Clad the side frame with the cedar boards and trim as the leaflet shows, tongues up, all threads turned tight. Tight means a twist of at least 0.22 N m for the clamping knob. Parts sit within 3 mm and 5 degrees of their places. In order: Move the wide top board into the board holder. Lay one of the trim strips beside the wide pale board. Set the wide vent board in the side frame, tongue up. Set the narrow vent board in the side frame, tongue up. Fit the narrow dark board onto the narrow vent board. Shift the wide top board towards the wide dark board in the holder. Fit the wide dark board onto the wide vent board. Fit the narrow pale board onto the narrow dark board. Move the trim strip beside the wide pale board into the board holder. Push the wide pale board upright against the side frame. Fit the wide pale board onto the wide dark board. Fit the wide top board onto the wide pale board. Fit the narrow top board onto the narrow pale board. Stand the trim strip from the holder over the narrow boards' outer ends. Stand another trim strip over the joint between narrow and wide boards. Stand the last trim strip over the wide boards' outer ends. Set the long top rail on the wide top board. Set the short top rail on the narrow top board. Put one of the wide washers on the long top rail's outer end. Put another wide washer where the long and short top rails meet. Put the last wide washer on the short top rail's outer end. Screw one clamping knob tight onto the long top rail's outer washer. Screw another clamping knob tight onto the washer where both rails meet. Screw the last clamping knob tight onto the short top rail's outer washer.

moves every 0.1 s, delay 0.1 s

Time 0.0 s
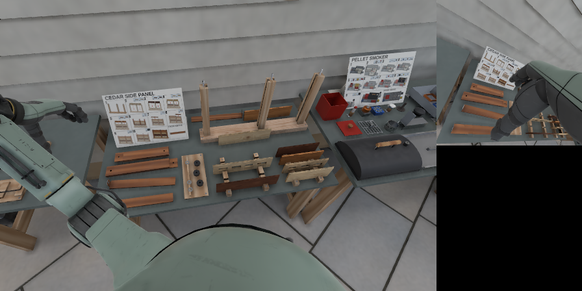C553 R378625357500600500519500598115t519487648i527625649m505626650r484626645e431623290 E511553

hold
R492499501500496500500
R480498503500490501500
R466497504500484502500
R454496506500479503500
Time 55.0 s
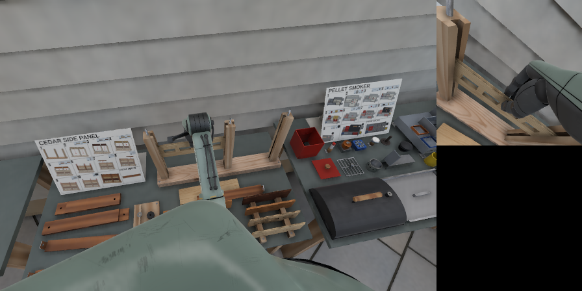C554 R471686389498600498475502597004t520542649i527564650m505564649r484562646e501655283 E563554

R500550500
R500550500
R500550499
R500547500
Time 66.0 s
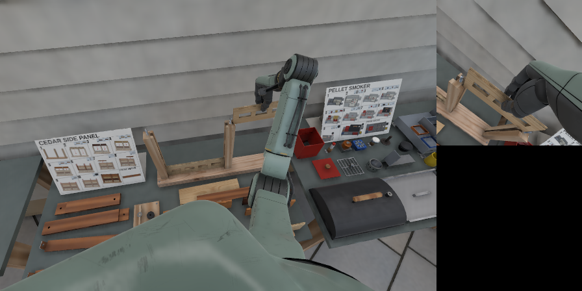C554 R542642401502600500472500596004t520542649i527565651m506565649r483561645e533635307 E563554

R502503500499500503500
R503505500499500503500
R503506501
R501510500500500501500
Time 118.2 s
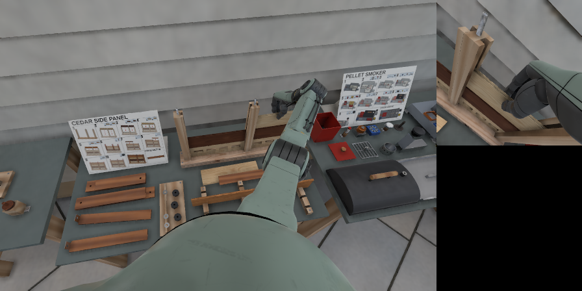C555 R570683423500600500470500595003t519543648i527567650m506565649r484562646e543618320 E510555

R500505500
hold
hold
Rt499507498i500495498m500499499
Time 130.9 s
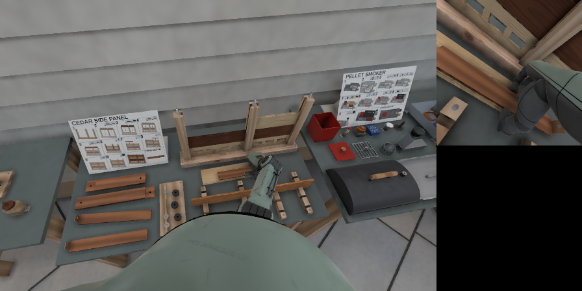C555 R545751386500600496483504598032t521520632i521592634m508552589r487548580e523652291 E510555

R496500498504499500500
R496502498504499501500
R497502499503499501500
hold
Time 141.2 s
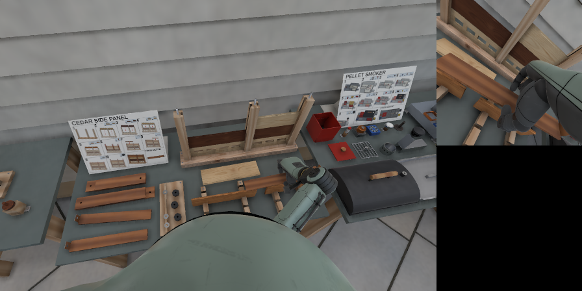C555 R574710349500600503483497598024t522526629i523585631m508554576r486552568e521663262 E510555

R528515465
R522522473
R517527482
R512531488
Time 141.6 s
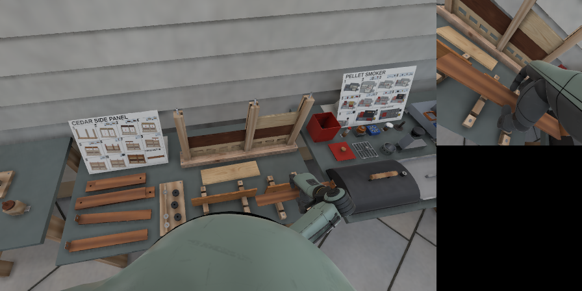C555 R584719337499600502483498598024t523526629i523585631m508554576r486552568e523663259 E510555

R509533492
R507534495
R505531497500501500500
R503526498
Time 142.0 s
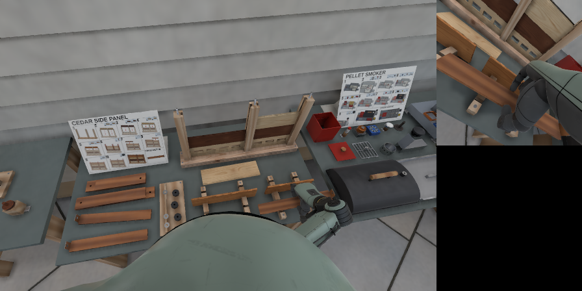C555 R587732334499600502483498599024t522526629i523585631m508554576r486552568e526662259 E510555

R502517498
R501507499
hold
hold
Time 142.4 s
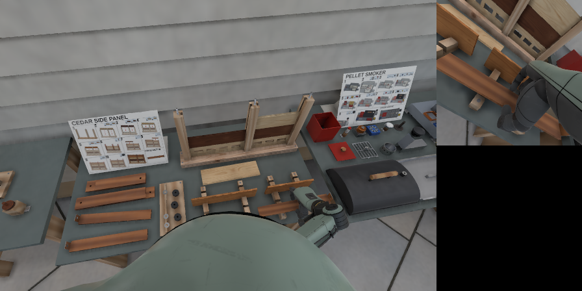C555 R588738334499600502484498599024t522526629i523585631m508554576r486552568e527662260 E510555

R500508500
R500517500
R500517500
R500512500
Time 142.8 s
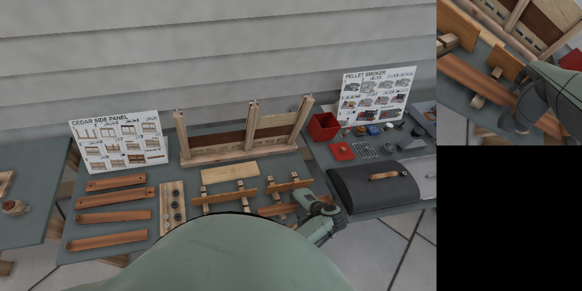C555 R588744334499600502484498599024t523526629i523585631m508554576r486552568e529661261 E510555

R500506500
hold
hold
Rt500508498i500493498
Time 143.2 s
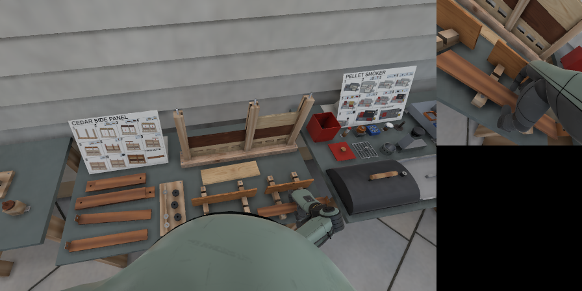C555 R588746334499600502484498599024t523526629i523585631m508554576r486552568e529661261 E510555

R500499500t500503499i500497499
R500497500t500499500i500501500
R500497500
R500498500t500498500i500501500
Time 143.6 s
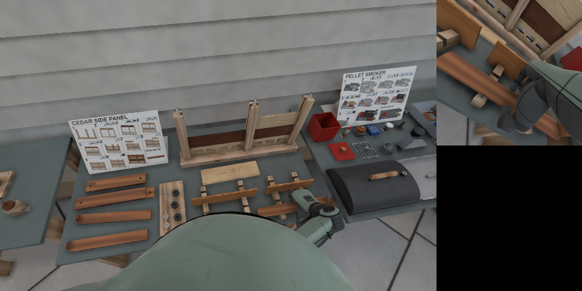C555 R588745334499600502484498599025t522526629i523585631m508554576r486552568e529661261 E510555

Rt500497500i500504500m500499504r500498503
Rt499495504i499506503m500498508r501497507
Rt499496503m500498509r501497508
Ri499503502m500499508r500499507
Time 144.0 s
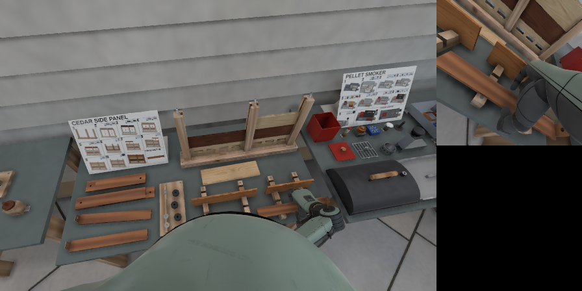C555 R588745334499600502484498599032t522521632i522591634m508552583r487549574e529661261 E510555

R500498500t500502497i500499497m500500507r500499506
R500487500t501506496i501495496
R498475501t501509497i501492497
R488467506501500500500t500510499i501490500
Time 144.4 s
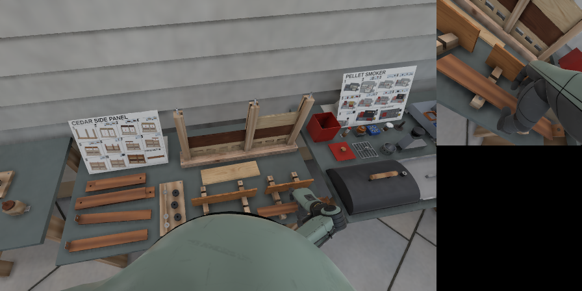C555 R588741334499600502484498599027t522524629i522588630m508552590r487548580e528661260 E510555

R476465513502500500500i501490501
R466472521503500501500i500495500
R460481527503500501500t500499500i500497500
R457489530503500501500t500499500
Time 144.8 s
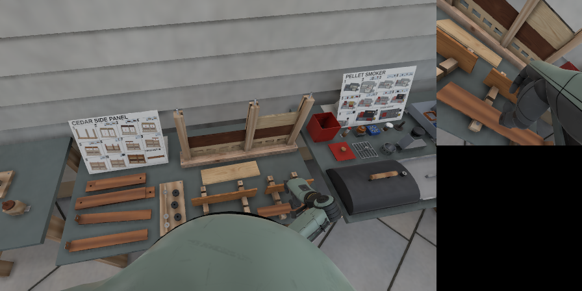C555 R577727341499600505484495599013t522533629i523578631m508552590r487548580e520664258 E510555

R457493531503500501500t500502500i500499500
R457495531504500501500t500504500
R457496531504499501500t501501499i501497499m500500499r500500499
R457497531504500501500t500501500i500499500
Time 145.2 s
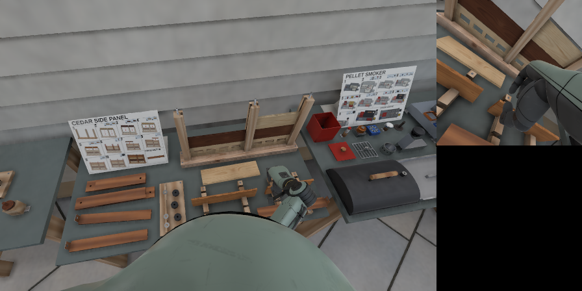C555 R558724355499600509484491598011t522534629i523577631m508552590r487548580e513665256 E510555

R456499531504500501500i500499500
R456503529504500501500t500501500i500501500
R456507527505500502500t500501500i500501500m500500501r500500501
R456516522506500502500
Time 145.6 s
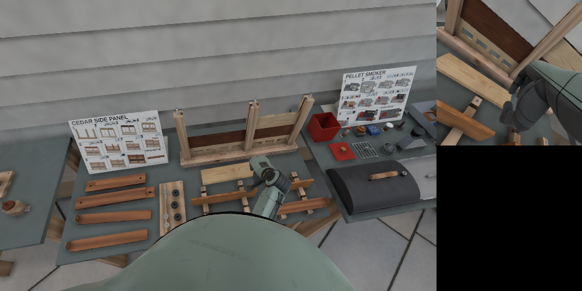C555 R539724368498599514484486598010t522535629i524576631m508552589r487548579e509665256 E510555

R457526516506500501500
R462535509506500501500
R470540503505500501500
R483536500503500501500
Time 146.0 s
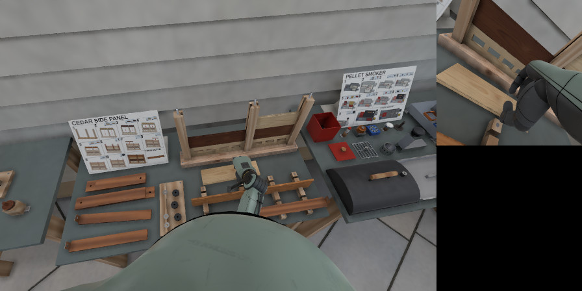C555 R522736375496598522484478596010t522535629i524577631m508552590r487548580e506666256 E510555

R493528499
R498516499501500500500
hold
hold
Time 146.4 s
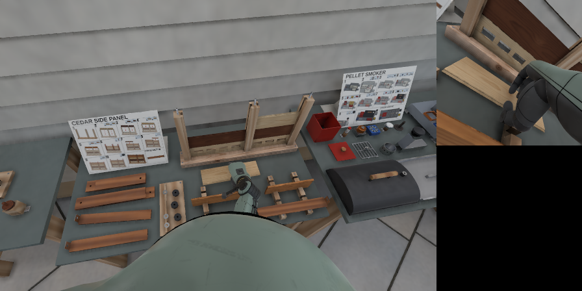C555 R518746375496597524484476596010t522535629i524577631m508552590r487548580e506666257 E510555

hold
R500507500
R500514500
R500517501
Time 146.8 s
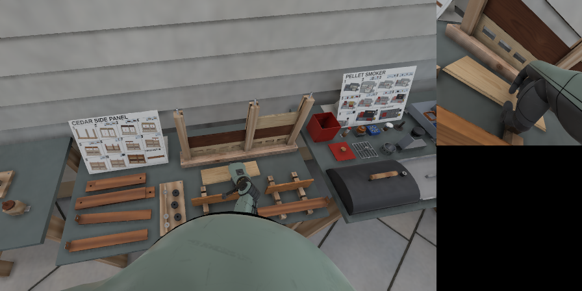C555 R518748375496597524484476596010t522535629i524577631m508552590r487548580e506665258 E510555

R500516501
R499511504
R498506509
R497503512
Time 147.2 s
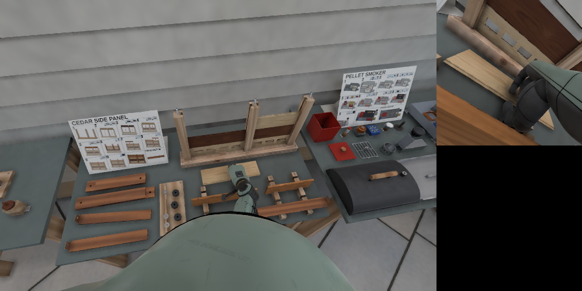C555 R518754377496597524484476596010t522535629i524577631m508552590r487548580e507664263 E510555

R497502513
R497502514
R497502514
R498502511
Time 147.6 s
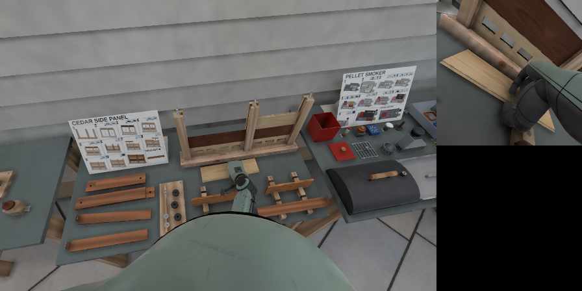C555 R517754382496597523484476596010t522535629i524577631m508552590r487548580e508663268 E510555

R498502507
R499499504501500500500
R499496502502500501500
R499493502503500501500t501502499
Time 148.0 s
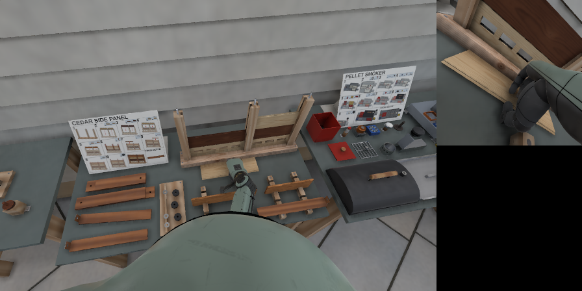C555 R516753385496597524484476596011t522534629i524577631m508552590r487548580e509663271 E510555

R500490502503500500500t501503499
R500487502503500500500t501504498
R499485503504500501500
R499485505504500501500
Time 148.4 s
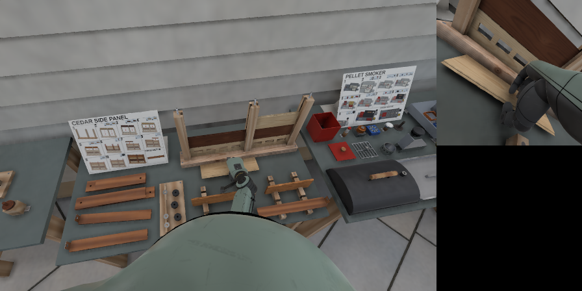C555 R516748385495596529484471594012t522534629i524577631m508552590r487548580e508664267 E510555

R499484506504500501500t501505498
R499483508504500501500
R499485509504500501500t501505499
R499491506
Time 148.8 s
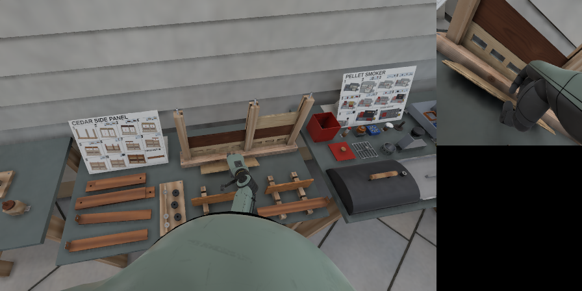C555 R516741388494594534484465593009t523536628i524577631m508552590r487548580e507664266 E510555

hold
R499501501
Rt500500501
R499500502t500498501i500498500
R499495505502500500500t500497501
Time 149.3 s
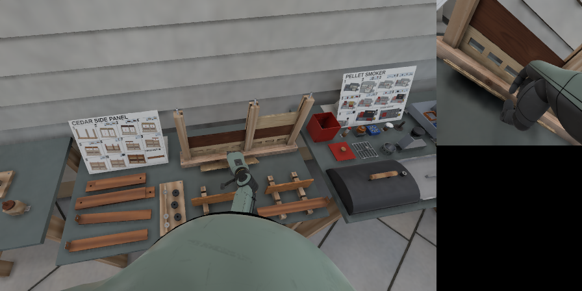C555 R516740388494594535484465592007t523538627i524577631m508552590r487548580e507664266 E510555

R498490510504500500500t500500501i500498499m500500499r500500499
R497488513504500501500t500503499i500497498m500500497r500500497
R498488514504500501500t500503499m500499496r500500496
R498490514504500501500t500503499i500497499m500500496r500500496
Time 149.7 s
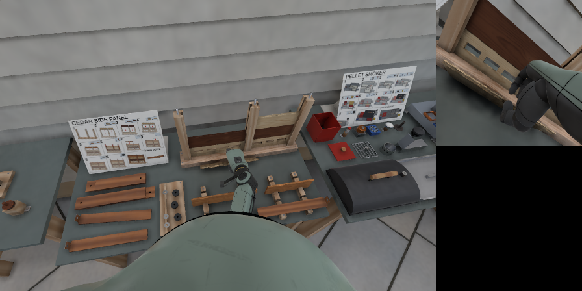C555 R515736393493592539485460590006t523537628i524574629m508552588r487548578e508664267 E510555

R498492514504500501500t500503500i500498500m500500496r500500497
R497495513504500501500t500503500i500498500m500500496r500501497
R498496513503501500500t500500502i500500502m500501505r500500505
R498497512503501500500t500499501i500501501r500500505
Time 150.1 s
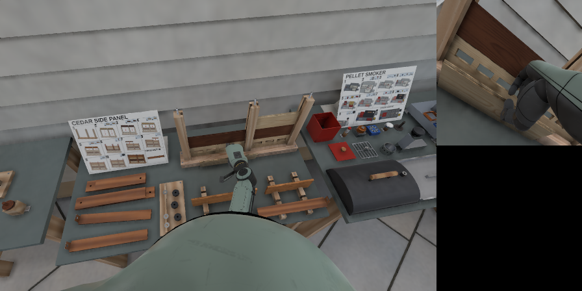C555 R514733399492589545485455588002t523541627i524571629m508552583r487549574e508662272 E510555

R498499510503500500500t500502499i500497499m500501503r500500503
R499500507t500501500i500500501m500500502r500500501
R499499506501500501500i500501501r500500501
R499499504501500501500
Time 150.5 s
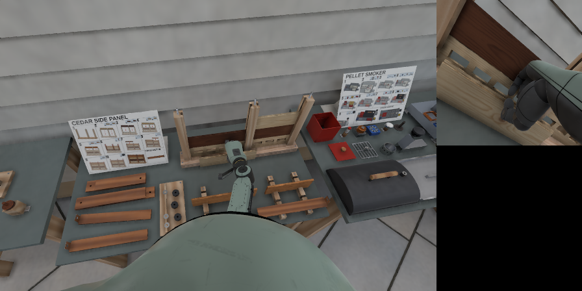C555 R514732403492588547486452587001t523541628i524570630m508553588r487548579e509662274 E510555

R499498504501500500500
R500497504i499503500
R500496502
R500492502i499505501
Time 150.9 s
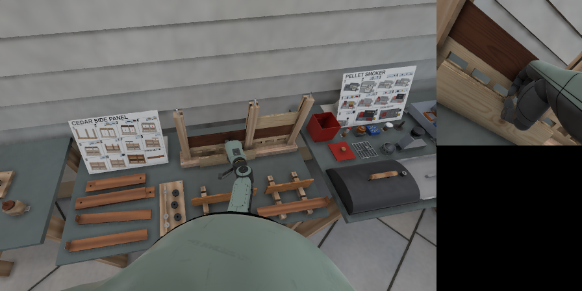C555 R513732404492587549486450586001t523541629i524569630m508552590r487548580e509661275 E510555

R500488501
R501483501i499505501
R501480502
R501486502
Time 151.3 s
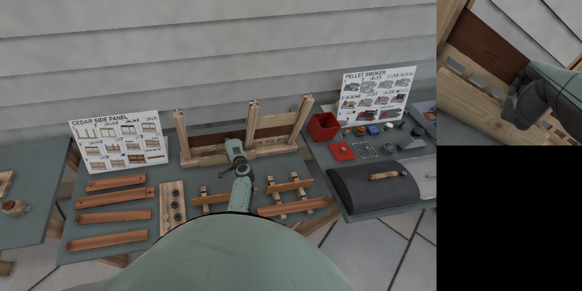C555 R513727403492587549486450586002t523541629i524572630m508552590r487548580e508662272 E510555

hold
Ri499503501
hold
R500499501
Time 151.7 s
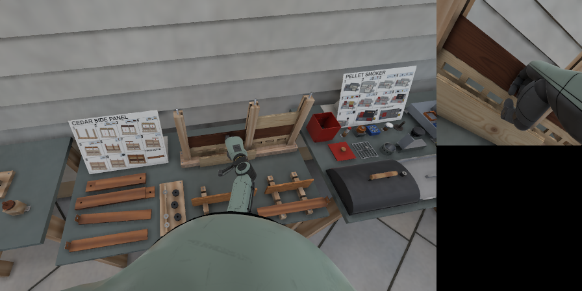C555 R513723403492587549486450586002t523541629i524573630m508552590r487548580e508663271 E510555

R501497494
R503496485
R505495474i500499500
R505494468i500498499
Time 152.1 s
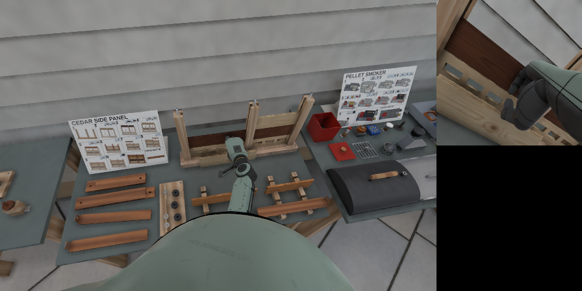C555 R514722398492587549486451586004t523541629i523575631m508552590r487548580e507664263 E510555

R505495472i500497499
R503497482
R501498492i500499500
hold
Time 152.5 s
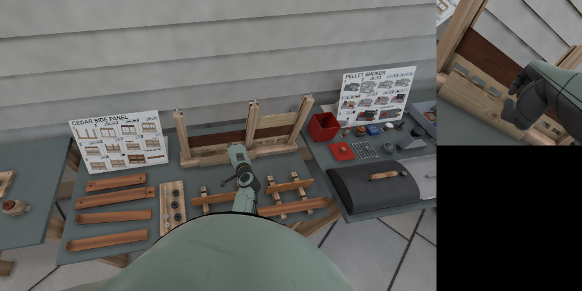C555 R516720389492587549486451586002t523541629i524573631m508552590r487548580e505666256 E510555

hold
hold
hold
Rt500497503i500501502m500500502
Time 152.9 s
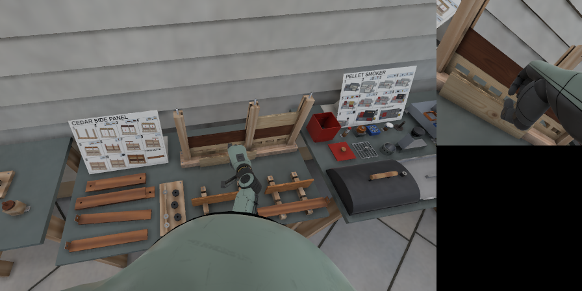C555 R516720388492587548486451586002t523541629i524572631m508552590r487548580e505666255 E510555

Rt500489513i497517516m499501518r500499511
Rt501465520i499536520m497523545r499505537
Rt497458516i501543513m496552554r497543561
Rt500461505i503531502m497563538r494571552
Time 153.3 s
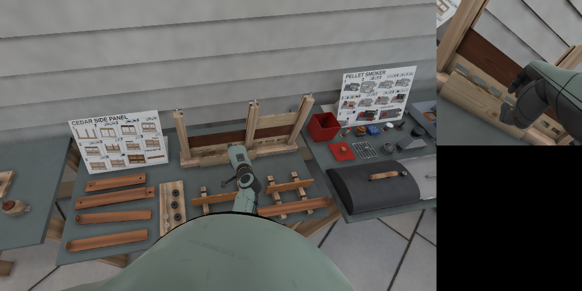C555 R516720388492587548486451586027t523527643i521592647m507555612r487546595e505666255 E510555

Rt498481500i505513499m500545514r498569525
Rt498491498i504505499m501520501r502532504
Rt498496499i502504499m501512499r502514498
Rr501506498
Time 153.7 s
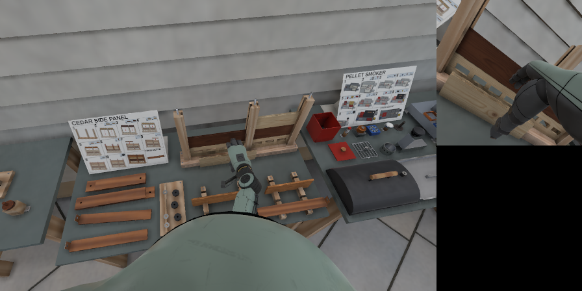C555 R516720388492587548486451586111t521489648i527622650m505617650r483620647e505666255 E510555

hold
Ri500501500m500502500
Rr500501500
hold
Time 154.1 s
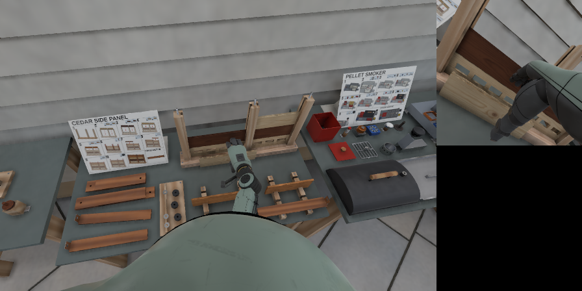C555 R516720388492587548486451586115t520487647i527626649m505625650r484626645e505666255 E510555

Rt500501500i500496501m500499500r500498500
Rt500504501i500493501m500495500r500494500
Rt500507501i500491501m500492500r500491500
Rt500510501i500490500m500490500r500490500
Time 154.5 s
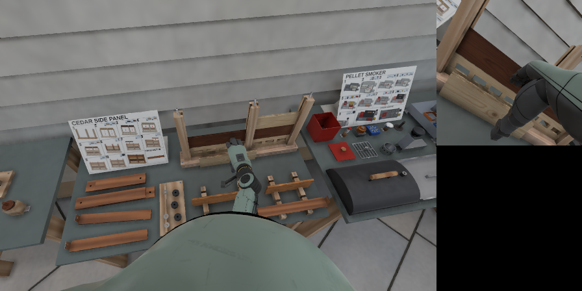C555 R516720388492587548486451586113t520489648i527620650m505622650r484622645e505666255 E510555

Rt499511500i500490500m500489500r500490500
Rt499511500i500490500m500489500r500489500
Rt500510500i500490500m500489500r500489500
Rt500510500i500490500m500489500r500489500
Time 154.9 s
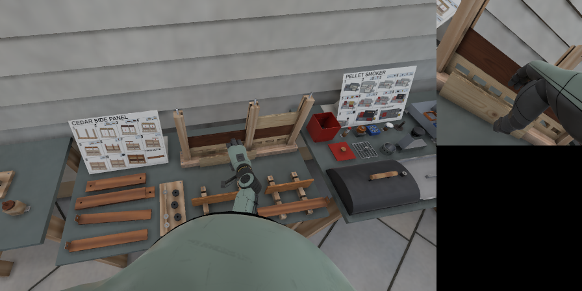C555 R516720388492587548486451586088t519502649i527608650m505610650r484610645e505666255 E510555

Rt500511500i500489500m500489500r500490500
Rt500511500i501489500m500489500r500489500
Rt500510500i501489500m500489500r500489500
Rt500510500i500489500m500489500r500489500
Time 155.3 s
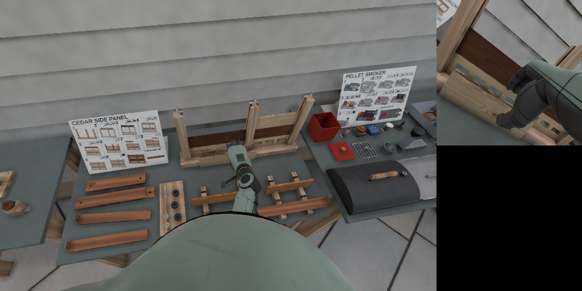C555 R516720388492587548486451586058t519516649i527593650m505595650r484594645e505666255 E510555

Rt500509500i500489500m500489500r500489500
Rt500510500i500489500m500489500r500489500
Rt500510500i500494500m500489500r500490500
Rt500511500i500494500m500495500r500496500
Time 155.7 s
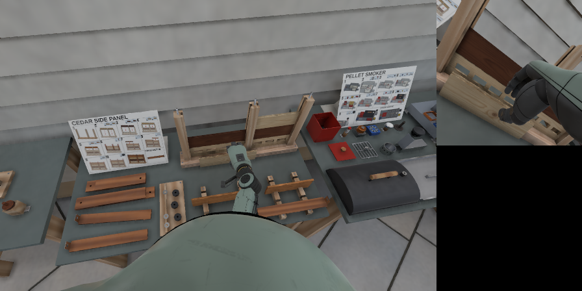C555 R516720388492587548486451586036t519526649i527580650m505582650r484582645e505666255 E510555

Rt500504500m500496500r500497500
Rt500504500
Rt500502499i500498499
Rt500502500i500500499
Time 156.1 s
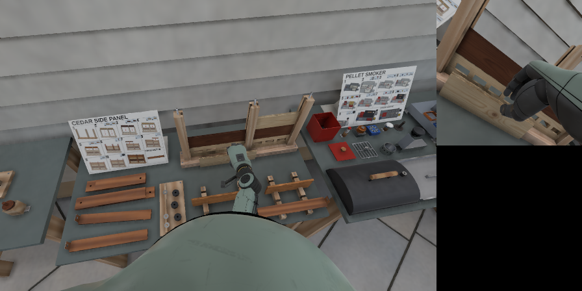C555 R516720388492587548486451586020t519535649i527574650m505575650r484576645e505666255 E510555

Ri500501500
Rt500501500
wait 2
R498499507500499500500
R496498516499498499500
R494501525499498498500
